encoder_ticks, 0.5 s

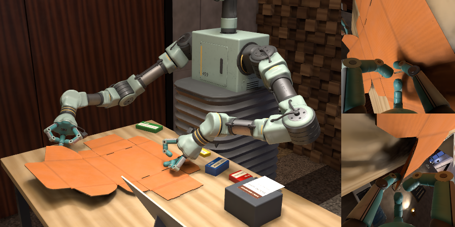R joints 50 23 -32 64 -119 64 97, 716 -127 58, 53 69 -50, 1 58 82, 10, tips 0 0 148, 17 9 108, -16 10 109. L joints 60 59 -91 133 42 -49 100, 428 126 12, 48 -55 -69, -85 -9 -52, 13, tips 0 -4 144, 16 -10 108, -17 -10 109. Torso joints 296. Base. Camera 1166 1147 657, -56 -76 -34, -80 60 -1
2618,2314,1685,2782,699,2782,3151,10,0,0,148,17,9,108,-16,10,109,2730,2720,1007,3563,2528,1492,3188,13,0,-4,144,16,-10,108,-17,-10,109,296,0,0,2048

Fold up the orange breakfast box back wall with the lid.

2547,2305,1811,2772,925,2801,2717,11,0,3,145,17,9,108,-16,9,109,2724,2714,1002,3551,2528,1495,3186,26,0,25,155,16,-9,108,-17,-10,109,296,0,0,2048
